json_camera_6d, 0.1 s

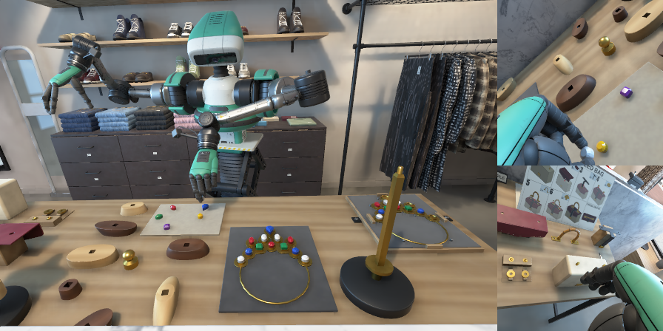R -610 -200 831, 3 92 38, -61 32 -72, 96, tips 15 -12 123, 21 106 124, 4 106 125, -13 107 122, -28 104 102. L -140 90 718, 3 92 38, 10 -38 92, 3, tips 15 -34 124, 15 -60 126, 6 -44 64, -10 -42 57, -21 -41 52. Base. Camera 421, -3 -92 -38
{"right": {"position": [-0.610, -0.200, 0.831], "rotation": [0.790, 0.209, -0.576, -0.612, 0.321, -0.723], "gripper": 0.096, "thumb": [0.015, -0.012, 0.123], "index": [0.021, 0.106, 0.124], "middle": [0.004, 0.106, 0.125], "ring": [-0.013, 0.107, 0.122], "little": [-0.028, 0.104, 0.102]}, "left": {"position": [-0.140, 0.090, 0.718], "rotation": [-0.995, -0.013, 0.103, 0.100, -0.382, 0.919], "gripper": 0.003, "thumb": [0.015, -0.034, 0.124], "index": [0.015, -0.060, 0.126], "middle": [0.006, -0.044, 0.064], "ring": [-0.010, -0.042, 0.057], "little": [-0.021, -0.041, 0.052]}, "base": [0.000, 0.000, 0.000]}

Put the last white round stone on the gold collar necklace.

{"right": {"position": [-0.610, -0.199, 0.831], "rotation": [0.790, 0.209, -0.576, -0.612, 0.320, -0.723], "gripper": 0.096, "thumb": [0.015, -0.012, 0.123], "index": [0.021, 0.106, 0.124], "middle": [0.004, 0.106, 0.125], "ring": [-0.013, 0.107, 0.122], "little": [-0.028, 0.104, 0.102]}, "left": {"position": [-0.082, 0.093, 0.708], "rotation": [-0.996, -0.003, 0.090, 0.084, -0.384, 0.920], "gripper": 0.000, "thumb": [0.016, -0.041, 0.122], "index": [0.017, -0.052, 0.124], "middle": [0.006, -0.044, 0.065], "ring": [-0.010, -0.042, 0.057], "little": [-0.021, -0.041, 0.052]}, "base": [0.000, 0.000, 0.000]}
